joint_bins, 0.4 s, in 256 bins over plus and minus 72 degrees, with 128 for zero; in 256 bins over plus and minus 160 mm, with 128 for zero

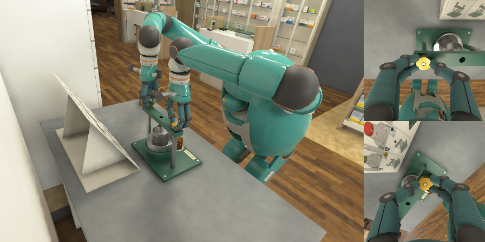R joints 141 54 -94 93 -64 86 19, 510 -73 208, 1 0 -100, -70 -72 -1, 18, tips 0 -18 144, 12 18 146, -12 17 146. L joints 134 60 -84 102 -68 90 -12, 479 97 206, 0 0 -100, 13 -99 0, 18, tips 0 18 144, 12 -17 146, -12 -16 146. Torso joints 376. Base. Camera 772 640 590, -43 -74 -52, -89 46 8

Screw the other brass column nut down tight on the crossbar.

137 128 115 129 135 121 210 7 128 128 128 128 128 128 128 128 128 123 128 136 129 125 133 44 6 128 128 128 128 128 128 128 128 128 128 128 128 128
